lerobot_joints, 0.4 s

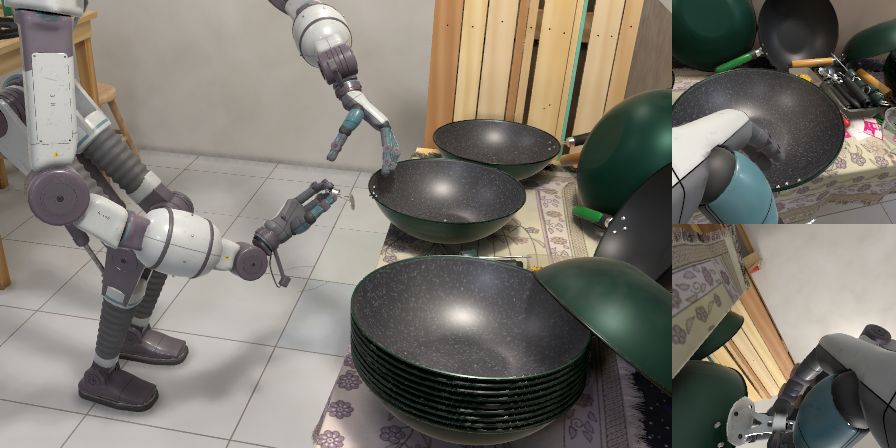R joints 28 17 -40 75 -5 60 -92, 565 31 620, 79 13 59, -21 98 7, 17, tips 21 36 153, 30 77 155, 5 71 154. L joints 77 54 -78 116 36 -42 91, 625 72 699, -12 -58 -81, -98 -4 18, 110, tips 21 8 153, 29 -123 155, 6 -123 155. Torso joints 394. Base. Camera 923 -1478 1347, -20 87 -46, 97 23 2
{"right_j1.pos": 27.9, "right_j2.pos": 16.7, "right_j3.pos": -39.5, "right_j4.pos": 75.4, "right_j5.pos": -5.5, "right_j6.pos": 60.4, "right_j7.pos": -91.9, "right_grip.pos": 15, "right_thumb_x.pos": 21.1, "right_thumb_y.pos": 36.2, "right_thumb_z.pos": 152.8, "right_index_x.pos": 30.1, "right_index_y.pos": 76.7, "right_index_z.pos": 154.5, "right_middle_x.pos": 5.5, "right_middle_y.pos": 71.2, "right_middle_z.pos": 154.1, "left_j1.pos": 76.7, "left_j2.pos": 54.3, "left_j3.pos": -78.4, "left_j4.pos": 116.0, "left_j5.pos": 35.8, "left_j6.pos": -41.5, "left_j7.pos": 90.6, "left_grip.pos": 92, "left_thumb_x.pos": 21.3, "left_thumb_y.pos": 7.6, "left_thumb_z.pos": 153.4, "left_index_x.pos": 29.4, "left_index_y.pos": -122.7, "left_index_z.pos": 155.1, "left_middle_x.pos": 5.8, "left_middle_y.pos": -123.0, "left_middle_z.pos": 154.7, "t1.pos": 393.9, "forward.pos": 0.0, "left.pos": 0.0, "turn_left.pos": 0.0}

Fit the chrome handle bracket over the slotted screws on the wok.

{"right_j1.pos": 29.6, "right_j2.pos": 14.9, "right_j3.pos": -39.5, "right_j4.pos": 71.4, "right_j5.pos": -6.5, "right_j6.pos": 65.1, "right_j7.pos": -93.5, "right_grip.pos": 2, "right_thumb_x.pos": 23.4, "right_thumb_y.pos": 50.9, "right_thumb_z.pos": 148.9, "right_index_x.pos": 29.2, "right_index_y.pos": 64.4, "right_index_z.pos": 150.5, "right_middle_x.pos": 6.1, "right_middle_y.pos": 68.9, "right_middle_z.pos": 152.6, "left_j1.pos": 76.7, "left_j2.pos": 54.3, "left_j3.pos": -78.4, "left_j4.pos": 115.9, "left_j5.pos": 35.9, "left_j6.pos": -41.4, "left_j7.pos": 90.6, "left_grip.pos": 92, "left_thumb_x.pos": 21.4, "left_thumb_y.pos": 7.1, "left_thumb_z.pos": 153.4, "left_index_x.pos": 29.3, "left_index_y.pos": -122.7, "left_index_z.pos": 155.1, "left_middle_x.pos": 5.8, "left_middle_y.pos": -123.2, "left_middle_z.pos": 154.7, "t1.pos": 393.9, "forward.pos": -0.1, "left.pos": 0.0, "turn_left.pos": 0.0}
